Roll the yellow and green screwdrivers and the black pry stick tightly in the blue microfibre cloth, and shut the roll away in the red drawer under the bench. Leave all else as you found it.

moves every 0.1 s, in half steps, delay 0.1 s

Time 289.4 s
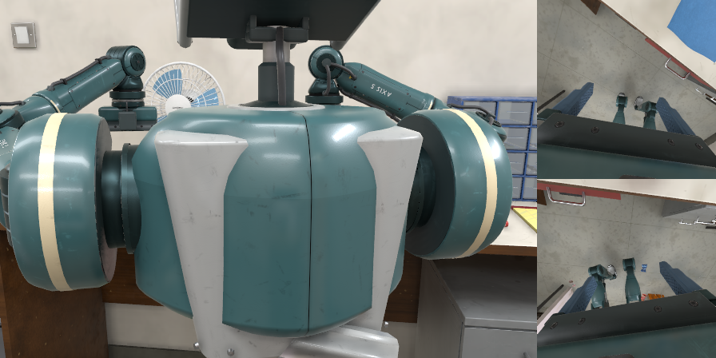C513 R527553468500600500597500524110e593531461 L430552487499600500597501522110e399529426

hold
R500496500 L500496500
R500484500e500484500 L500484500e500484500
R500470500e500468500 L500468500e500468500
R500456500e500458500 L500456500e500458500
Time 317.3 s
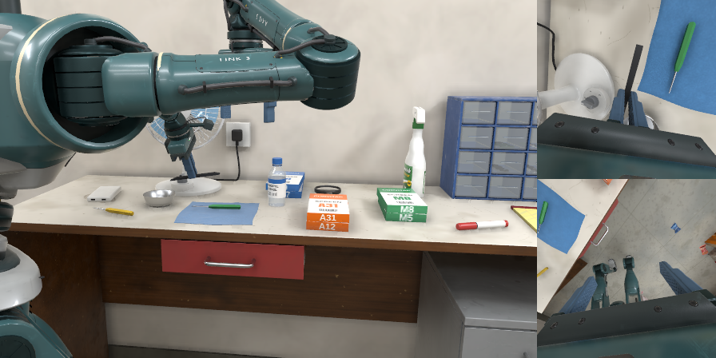C513 R490524475500600500574500433110e521503416 L448575576517594530495531405009e359516560

L595496449456496523500e646496469
L575504459465498519500e617496462
L542518478479498510500
L514528493
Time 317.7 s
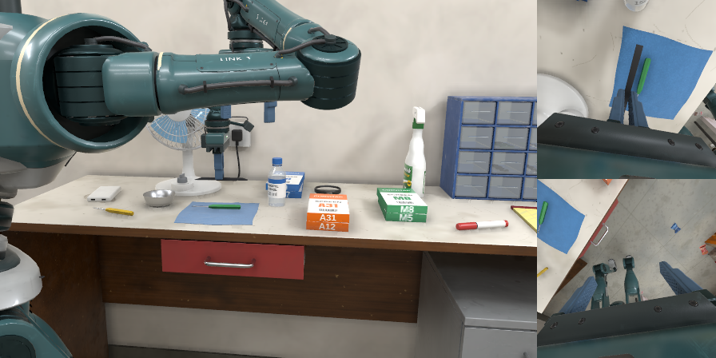C513 R490524475500600500574500433110e522503416 L466575566500600501495501400009e390515554

L502520500
hold
hold
hold
L496516501
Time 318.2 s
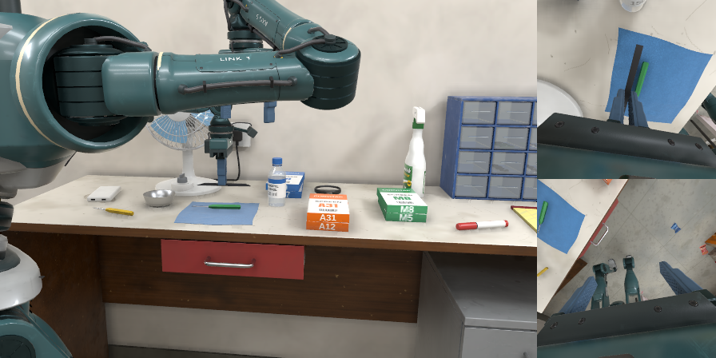C513 R490524475500600500574500433110e522503416 L467578566500600500495500400009e393517553

L494534499
L495544497
L497546497500498500500
L498540500
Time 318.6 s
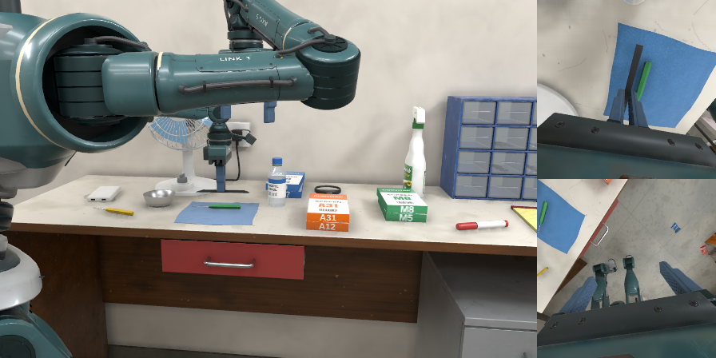C513 R490524475500600500574500433110e522503416 L466584566500600500496500400009e392520552

L500534500
L500526500
L500520500500500500508
L500510500
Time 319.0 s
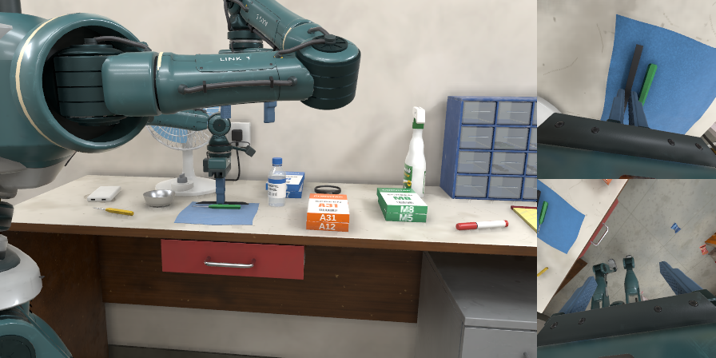C513 R490524475500600500574500433110e522503416 L466592566500600500496500400009e393524551

hold
hold
hold
hold
L500478500
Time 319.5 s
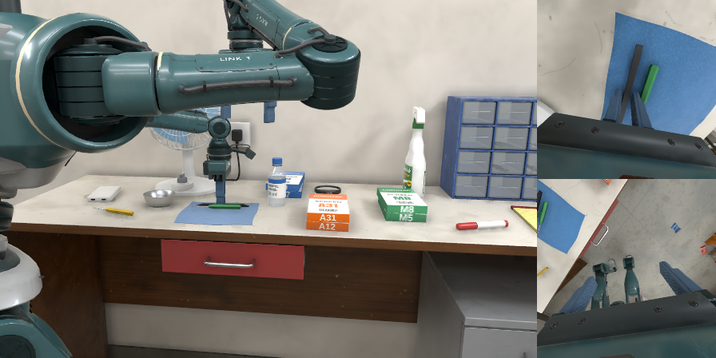C513 R490524475500600500574500433110e522503416 L466593566500600500496500400017e393525551

L494454499500502500517
L473440492500504500500
L446440484500508500500e438466531
L417456476500512500500
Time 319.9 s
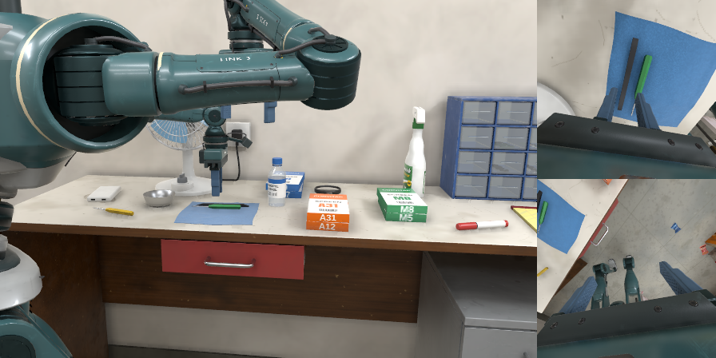C513 R490524475500600500574500433110e522503416 L462583564500600500494500400034e389522553

L395476467500516502500
L385486463498518502500
L383488462498518500500
L383488462500518500500
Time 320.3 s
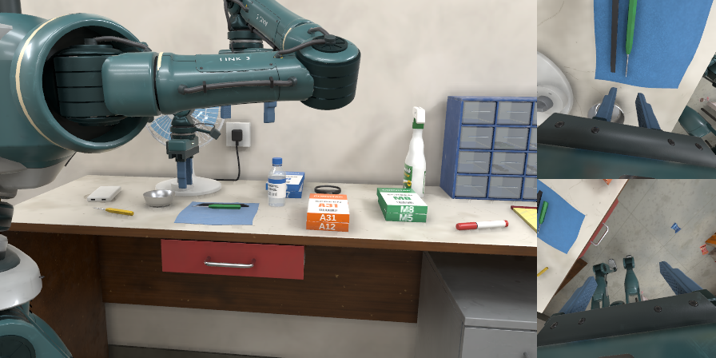C513 R490524475500600500574500433110e522503416 L440578557501600500482500402034e367518559

L383488462500518502500e389480494
L383488462500518502500
L385490464498516502500
L397494467498514502500
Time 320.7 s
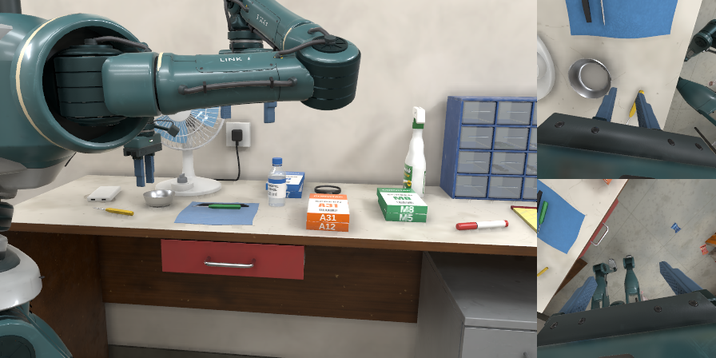C513 R490524475500600500574500433110e522503416 L418575550501600501471501404034e342514558

L414500473500514502500
L449516483
L479530493
L496524499
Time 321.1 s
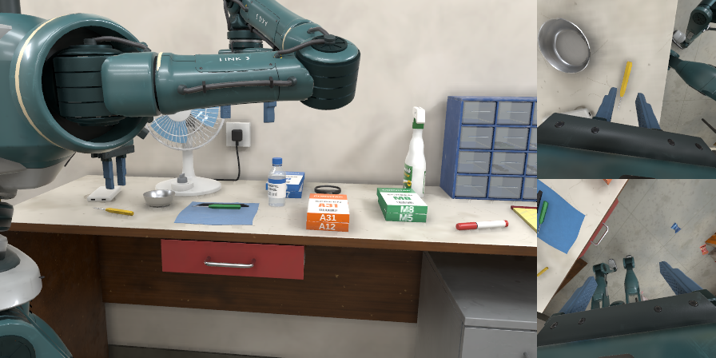C513 R490524475500600500574500433110e522503416 L400577544500600500463500407034e325513552

hold
hold
hold
L503516503
L505534503
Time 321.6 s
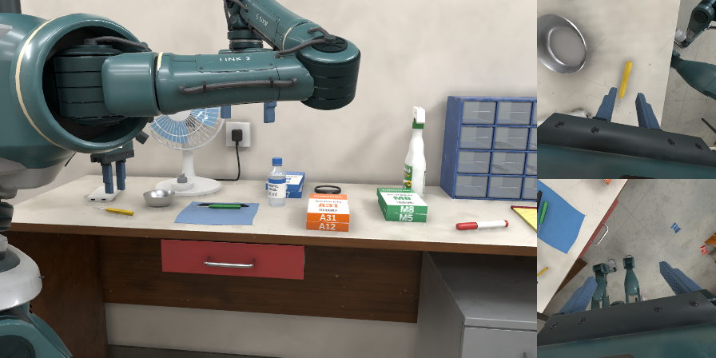C513 R490524475500600500574500433110e522503416 L400579544500600500463500407034e325514552

L505544503500502500500
L503544503
L502538502
L502532502
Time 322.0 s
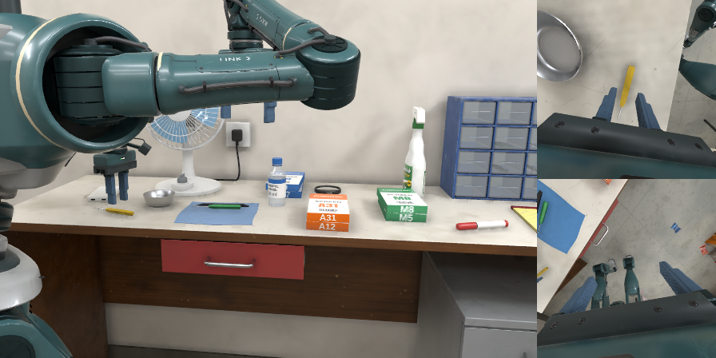C513 R490524475500600500574500433110e521503416 L401587545500600500462500408034e327516552

L500526500
L500520500
hold
hold
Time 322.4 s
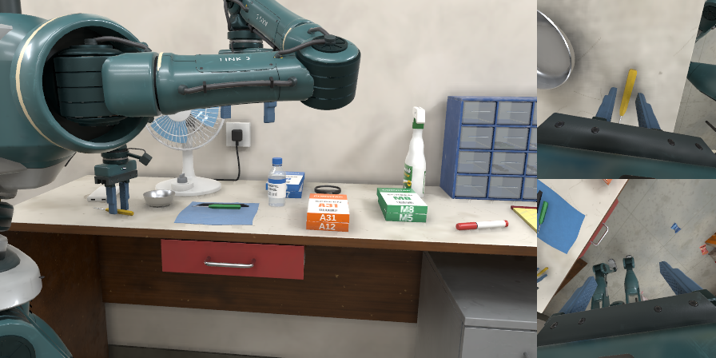C513 R490524475500600500574500433110e521503416 L401593545500600500462500408034e328518553

L500500500
L500500500500500500494
hold
hold
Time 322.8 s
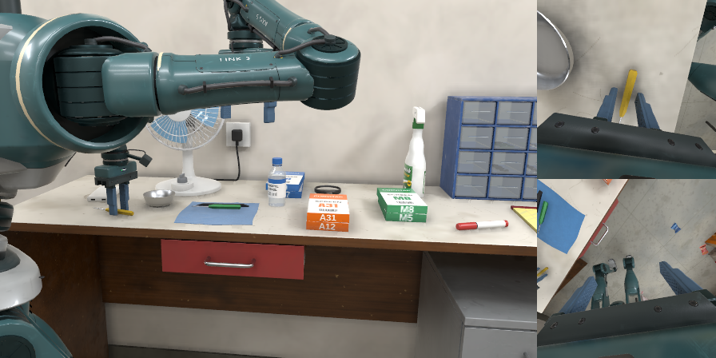C513 R490524475500600500574500433110e521503416 L401594545500600500462500408028e328519553

L500500500500500500494
hold
L500500500500500500494
hold
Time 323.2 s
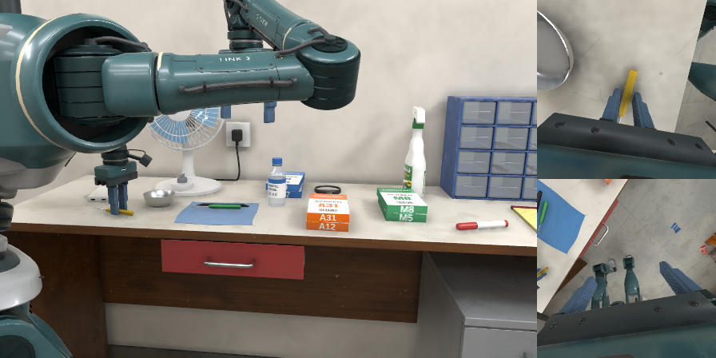C513 R490524475500600500574500433110e521503416 L401594545500600500462500408018e328519553

L500500500500500500494
hold
L500500500500500500495
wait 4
L500476500
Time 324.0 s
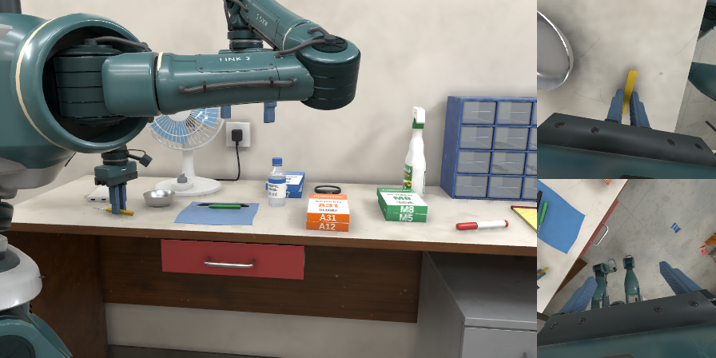C513 R490524475500600500574500433110e521503416 L401594545500600500462500408013e328519553

L504452501
L522436503500496500500e512476509
L548434504500492500500e541482519
L582452508500488500500
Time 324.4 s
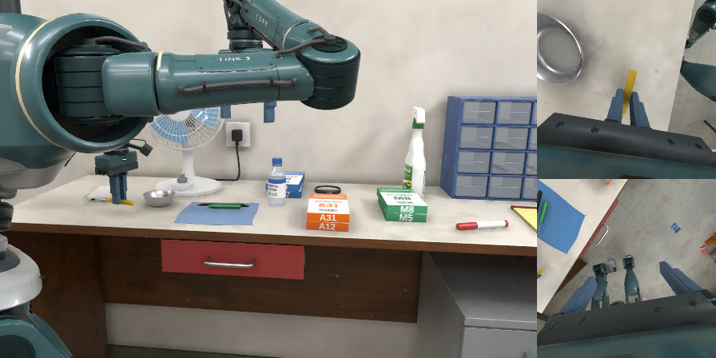C513 R490524475500600500574500433110e522503416 L403585546500600500463500407013e329516553

L608474509498484500500
L621486510498482500500
L623488511500482500500
L621488510502484500500
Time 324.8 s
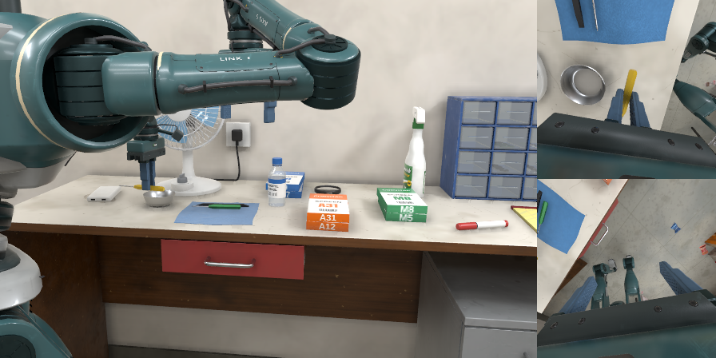C513 R490524476500600500574500433110e522503416 L424577548500600499474499404013e349516559

L620488512502484498500e618494495
L620488512500482498500
L620490512500482498500
L608494511500484498500
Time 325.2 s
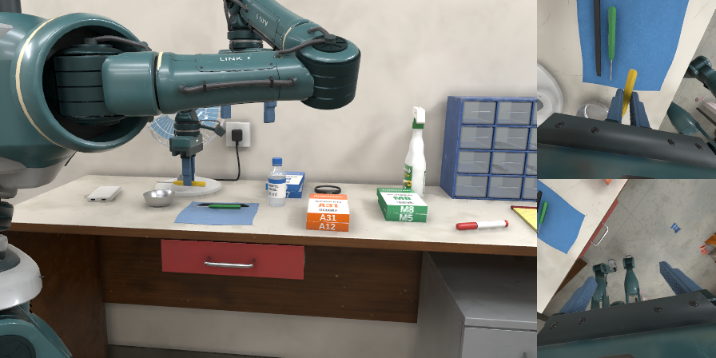C513 R490524475500600500574500433110e522503416 L447575550499600500485500401013e375516558

L590500510502486498500
L554516506
L521530505
L503526505500500498500
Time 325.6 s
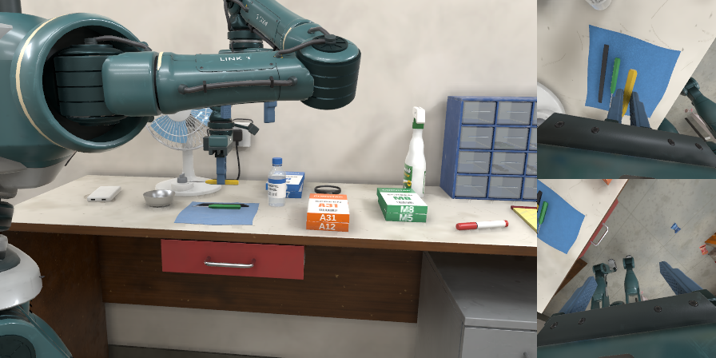C513 R490524475500600500574500433110e522503416 L468574551499600499496499400013e394517552

hold
hold
hold
L498516500
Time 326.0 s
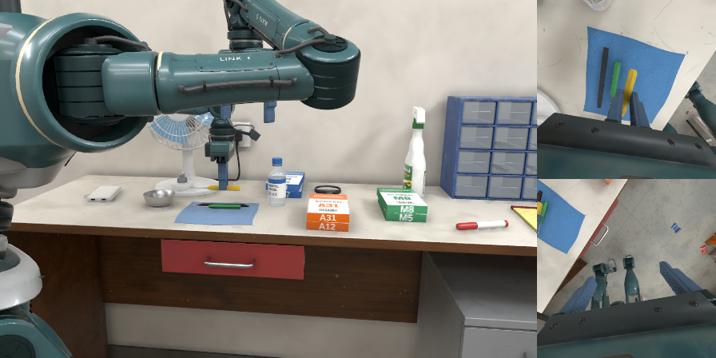C513 R490524475500600500574500433110e522503416 L469578552500600500496500400013e394519552

L497532497
L497544497500498500500
L497546497
L498542498
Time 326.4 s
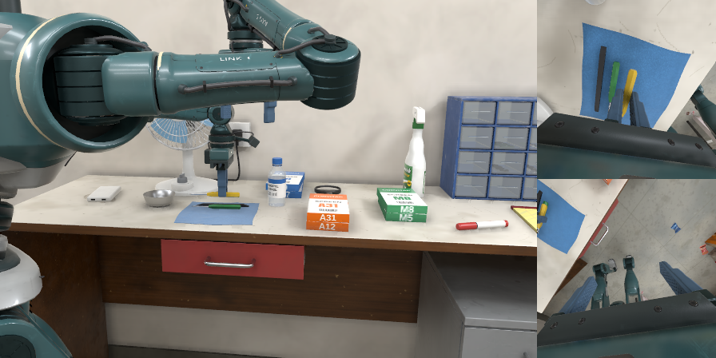C513 R490524475500600500574500433110e522503416 L469582552500600500496500400013e394522551

L500534500
L500526502
L498520500500500500510
L500512500500500500508
